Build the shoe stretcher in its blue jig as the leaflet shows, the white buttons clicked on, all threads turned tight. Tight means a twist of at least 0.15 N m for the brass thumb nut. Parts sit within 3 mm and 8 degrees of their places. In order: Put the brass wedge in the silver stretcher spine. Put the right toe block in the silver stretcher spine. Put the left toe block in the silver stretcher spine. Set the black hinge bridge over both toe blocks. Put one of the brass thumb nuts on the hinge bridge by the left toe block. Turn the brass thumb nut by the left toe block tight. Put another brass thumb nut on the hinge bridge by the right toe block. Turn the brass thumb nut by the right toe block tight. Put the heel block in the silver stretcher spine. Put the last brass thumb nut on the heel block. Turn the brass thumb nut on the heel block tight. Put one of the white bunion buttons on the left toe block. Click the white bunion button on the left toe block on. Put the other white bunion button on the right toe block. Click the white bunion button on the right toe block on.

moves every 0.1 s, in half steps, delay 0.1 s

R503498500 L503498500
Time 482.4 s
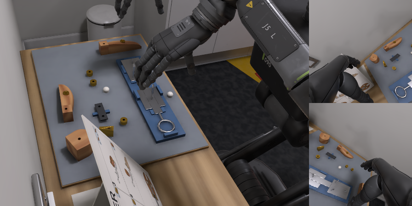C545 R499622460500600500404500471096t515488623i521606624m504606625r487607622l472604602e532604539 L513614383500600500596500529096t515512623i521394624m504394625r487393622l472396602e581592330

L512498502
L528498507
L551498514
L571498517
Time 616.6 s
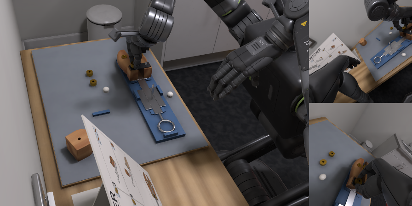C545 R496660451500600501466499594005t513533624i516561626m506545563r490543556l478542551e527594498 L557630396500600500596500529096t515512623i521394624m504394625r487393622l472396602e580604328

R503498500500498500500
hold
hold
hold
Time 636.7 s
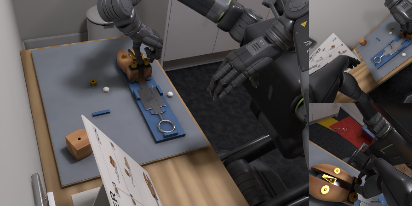C545 R506659454500600499596500529007t515531624i515563626m506543574r490540566l478539559e516616511 L557630396500600500596500529096t515512623i521394624m504394625r487393622l472396602e580604328

R502498501500568500500t501508498i501492497m500500497r500500497l501500498
R502498501500588500500t501511497i501489497
R502498501500602500500i502490497m500500497r500500497l501501497
R502498501500606500500t502510497i502490497m500500497r500500497
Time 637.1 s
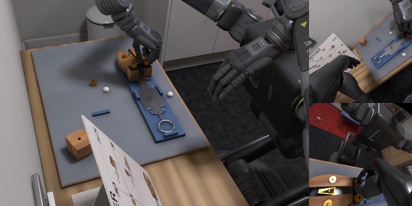C545 R506660454499600500599501484006t514532624i515562625m506543571r490540563l479539557e517618518 L557630396500600500596500529096t515512623i521394624m504394625r487393622l472396602e580604328

R502498501500608500500m500500497r500500497l500500498
R502498501500608500500m500500497r500500497l500500498
R502498501499608502500m500500497r500500497l500500498
R502498501499610502500
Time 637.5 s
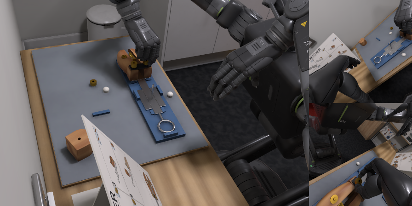C545 R506660454500600501566501425006t514532624i516562625m506544568r490540560l479540554e524619533 L557630396500600500596500529096t515512623i521394624m504394625r487393622l472396602e580604328

R502496501500610500500i501489497m500500497r500501498l500501498
R502496501500608500500
R502498501500608500500
R503498500500608503500t503509498m500501498r499501499l500501499
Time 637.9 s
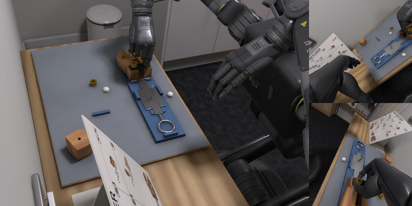C545 R506660454501600502501502400006t515532624i516562626m506544564r491541558l479541552e534620546 L557630396500600500596500529096t515512623i521394624m504394625r487393622l472396602e580604328

R503498500500608503500
R503496500502610501500
R503498500500610500500r500501499l500500499
R503498500500608500500
